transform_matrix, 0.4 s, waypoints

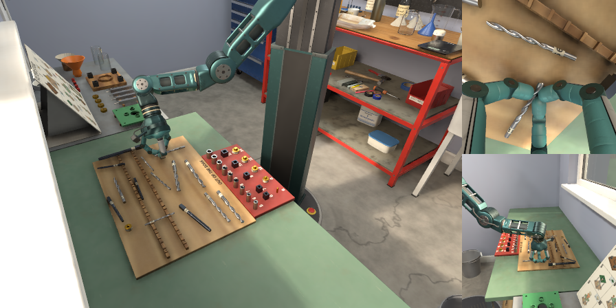R 460 -278 8, 0 -1 -100, -47 -88 0, 6, tips 0 -16 137, 7 4 137, -8 4 137. Base. Camera 1065 385 657, -69 -41 -60, -52 85 1
matrix: 0.881 -0.473 0.003 0.460 -0.473 -0.881 -0.005 -0.278 0.006 0.003 -1.000 0.008; gripper: 0.006; thumb: 0.000 -0.016 0.137; index: 0.007 0.004 0.137; middle: -0.008 0.004 0.137
base: 0.000 0.000 0.000

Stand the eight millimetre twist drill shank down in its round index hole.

matrix: 0.883 -0.469 0.011 0.462 -0.469 -0.883 -0.002 -0.277 0.011 -0.003 -1.000 0.013; gripper: 0.000; thumb: 0.000 -0.011 0.135; index: 0.002 0.001 0.133; middle: -0.003 0.001 0.133
